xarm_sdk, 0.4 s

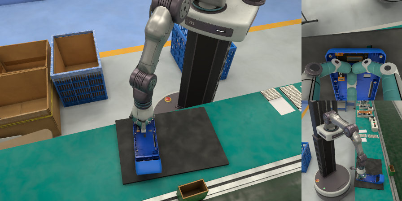R 509 -36 763, 6 -1 -100, -7 100 -1, 3, tips 0 -9 110, 7 4 109, -7 4 111. Camera 930 231 1486, -57 -32 -76, -49 87 0
arm.set_servo_cartesian([508.9, -36.1, 762.5, -179.5, 3.1, -175.8])
arm.set_gripper_position(20)
arm.move_thumb(0.0, -8.5, 109.9)
arm.move_index(6.7, 3.9, 109.4)
arm.move_middle(-7.1, 4.1, 110.9)

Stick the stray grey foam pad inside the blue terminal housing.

arm.set_servo_cartesian([508.8, -36.0, 762.0, -179.4, 3.1, -175.8])
arm.set_gripper_position(72)
arm.move_thumb(0.0, -12.6, 110.0)
arm.move_index(9.2, 5.4, 109.4)
arm.move_middle(-9.5, 5.6, 110.9)
